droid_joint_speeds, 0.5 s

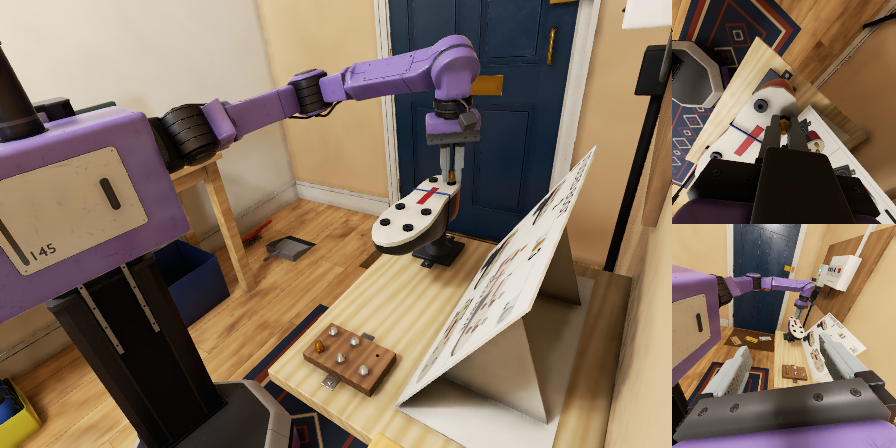R joints 133 79 63 129 11 -55 99, 363 -90 1174, -6 99 -15, 90 12 41, 94. L joints 121 83 66 78 50 121 -100, 453 594 967, 0 0 -100, 80 60 0, 14. Torso joints 690. Camera 827 -36 1293, -67 55 -50, 69 71 -14

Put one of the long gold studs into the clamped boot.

[0.00, 0.00, 0.00, 0.00, 0.00, 0.00, 0.00, 0.00, 0.11, 0.01, -0.12, 0.02, 0.02, -0.02, -1.62, 0.91, 0.000]
